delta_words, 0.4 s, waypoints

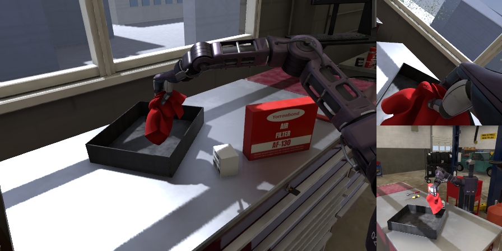R -105 301 745, -30 95 3, -80 -27 53, 1, tips 14 25 104, 18 39 105, 3 38 106, -9 38 100, -23 39 91. Camera 534, -2 47 88, 100 4 0

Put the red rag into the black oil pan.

R left 33 down 50 away 71 tipaway 3 cw 5 tipleft 2 close 1t505541475i496476486m502487492r500500500
